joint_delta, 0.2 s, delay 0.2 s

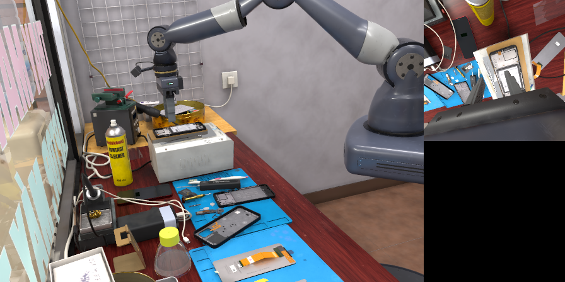R joints -17 62 41 0 76 -28, 663 188 201, 1 1 -100, 70 -71 0, 46. Torso joints 530. Camera 36 1056 517, 46 -81 -36, -88 -47 -7

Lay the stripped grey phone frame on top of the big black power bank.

R458356774503372548541
